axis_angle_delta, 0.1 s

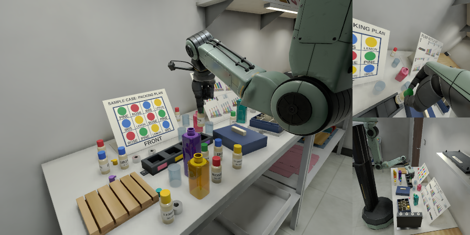R 530 23 161, 0 1 -100, 84 -55 -1, 8, tips 20 37 149, 21 74 150, 8 54 76, -13 51 68. Base. Camera -136 324 378, 91 -26 -33, -30 -95 -7

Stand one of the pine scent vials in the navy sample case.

position: 0.4 -5.4 0.6; rotation: -0.94 -0.14 -0.32 0.5; gripper: 0.0; thumb: 0.2 1.3 -0.3; index: 0.2 -1.1 -0.3; middle: 0.0 -0.1 0.0; ring: 0.0 -0.1 0.0
base: 0.0 0.0 0.0
